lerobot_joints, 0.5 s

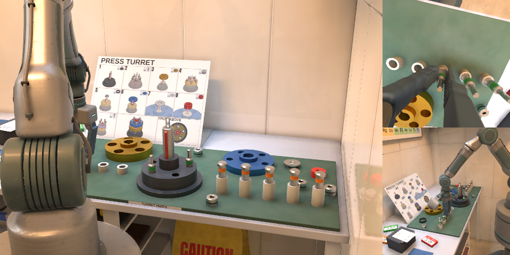R joints -42 31 109 -1 39 31, 419 342 58, 1 0 -100, -18 98 0, 18. Torso joints 44. Base. Camera -405 -563 556, 80 50 -34, 53 -85 -1
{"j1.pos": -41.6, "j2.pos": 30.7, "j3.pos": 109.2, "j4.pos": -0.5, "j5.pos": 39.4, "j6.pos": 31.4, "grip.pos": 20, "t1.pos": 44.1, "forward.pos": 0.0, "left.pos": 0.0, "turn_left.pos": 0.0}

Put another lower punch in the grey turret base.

{"j1.pos": -41.0, "j2.pos": 25.6, "j3.pos": 109.2, "j4.pos": -0.5, "j5.pos": 44.5, "j6.pos": 30.7, "grip.pos": 11, "t1.pos": 44.2, "forward.pos": 0.1, "left.pos": 0.0, "turn_left.pos": 0.0}
